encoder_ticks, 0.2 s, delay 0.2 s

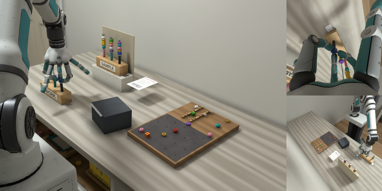R joints -49 39 84 0 57 -48, 463 464 93, 0 0 -100, -13 99 0, 19, tips 0 -18 132, 109 -36 133, 10 14 133, -10 14 133, -113 -37 129. Torso joints 615. Base. Camera -111 -565 622, 64 62 -46, 71 -70 3
1491,2486,3008,2048,2693,1499,19,0,-18,132,109,-36,133,10,14,133,-10,14,133,-113,-37,129,615,0,0,2048

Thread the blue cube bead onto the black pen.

1491,2486,3008,2048,2693,1499,0,0,-12,130,110,-36,132,7,10,130,-7,9,130,-109,-35,133,615,0,0,2048
